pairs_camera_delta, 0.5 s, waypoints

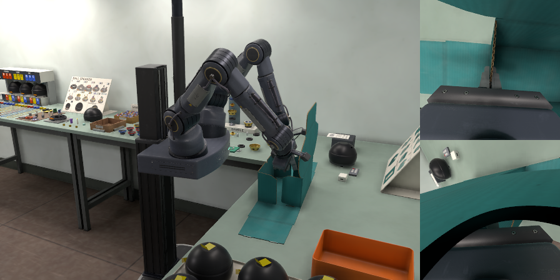R 294 103 1440, 26 50 82, -41 83 -37, 0. L 381 122 1682, 34 93 15, -40 28 -87, 2. Base. Camera 1475, -1 -95 -30

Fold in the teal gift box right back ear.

R: position x=+10 y=-2 z=+11 rotation rx=-5.3 ry=-3.5 rz=-5.5 | L: position x=+1 y=+3 z=+1 rotation rx=+0.2 ry=+0.2 rz=+0.0 grip=-2
